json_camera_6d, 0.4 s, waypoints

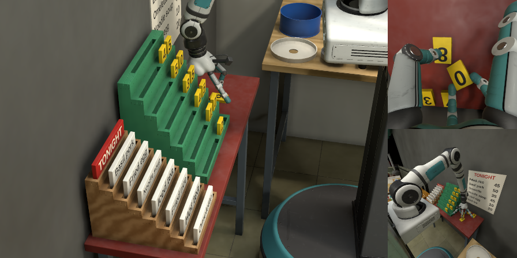R 45 -130 2161, 21 76 61, -93 35 -13, 73, tips 0 -44 146, 109 -35 133, 27 36 147, -27 36 146, -111 -36 131. Base. Camera 1191, -1 -82 -58
{"arm": {"position": [0.045, -0.130, 2.161], "rotation": [0.312, 0.542, -0.780, -0.927, 0.354, -0.125], "gripper": 0.073, "thumb": [0.000, -0.044, 0.146], "index": [0.109, -0.035, 0.133], "middle": [0.027, 0.036, 0.147], "ring": [-0.027, 0.036, 0.146], "little": [-0.111, -0.036, 0.131]}, "base": [0.000, 0.000, 0.000]}

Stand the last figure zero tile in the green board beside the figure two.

{"arm": {"position": [0.045, -0.132, 2.158], "rotation": [0.312, 0.542, -0.780, -0.927, 0.354, -0.125], "gripper": 0.065, "thumb": [0.000, -0.040, 0.145], "index": [0.106, -0.034, 0.135], "middle": [0.024, 0.033, 0.146], "ring": [-0.024, 0.033, 0.145], "little": [-0.107, -0.035, 0.135]}, "base": [0.000, 0.000, 0.000]}
